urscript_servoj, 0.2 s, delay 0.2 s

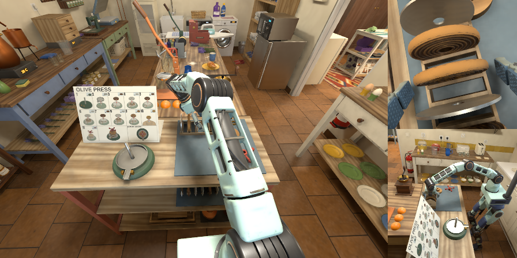R joints -7 62 15 55 -42 78 123, 665 21 62, -3 -48 -87, -100 6 0, 122. Torso joints 397. Base. Camera 2 128 657, 72 -6 -70, -9 -100 0
servoj([-0.1205, 1.0899, 0.2630, 0.9557, -0.7289, 1.3681, 2.1385])
rq_move(30)
set_torso([0.397])
set_base([0.000, 0.000, 0.0000])

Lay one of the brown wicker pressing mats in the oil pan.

rq_move(90)
